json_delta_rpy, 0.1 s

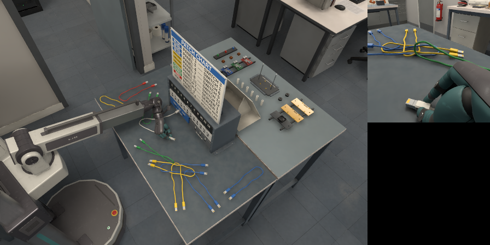R 681 -316 15, 22 -58 -79, -93 -36 0, 0, tips 17 39 122, 16 62 122, 6 33 78, -8 29 70, -16 31 61. Base. Camera 62 -990 1400, 44 40 -80, 67 -74 0

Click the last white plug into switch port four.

{"arm": {"position": {"x": -0.2, "y": 0.1, "z": 10.5}, "thumb": {"thumb_x": -0.5, "thumb_y": -5.5, "thumb_z": 4.1}, "index": {"index_x": -1.3, "index_y": 6.2, "index_z": 3.8}, "middle": {"middle_x": 0.0, "middle_y": -0.2, "middle_z": -1.1}, "ring": {"ring_x": 0.0, "ring_y": -0.4, "ring_z": -1.2}, "little": {"little_x": -0.4, "little_y": 0.2, "little_z": -0.9}}}
